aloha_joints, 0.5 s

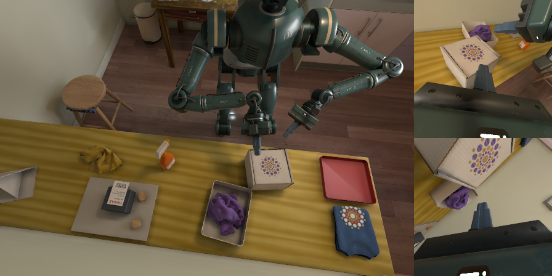R joints 63 29 -76 121 12 -89 108, 515 -54 208, 86 8 -51, 20 87 46, 0. L joints 66 63 -86 135 24 -33 53, 432 81 190, 61 -65 -45, -73 -69 1, 0. Torso joints 239. Base. Camera 817 -256 979, -43 0 -90, 1 100 0
[1.149, 1.096, -1.507, 2.350, 0.415, -0.568, 0.931, 0.00, 1.107, 0.510, -1.325, 2.115, 0.209, -1.558, 1.879, 0.00, 0.239, 0.000, 0.000, 0.000]

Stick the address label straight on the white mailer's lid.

[1.309, 1.095, -1.584, 2.305, 0.676, -0.549, 0.761, 0.03, 1.070, 0.479, -1.214, 2.074, 0.194, -1.729, 2.105, 0.06, 0.238, 0.000, 0.000, 0.000]
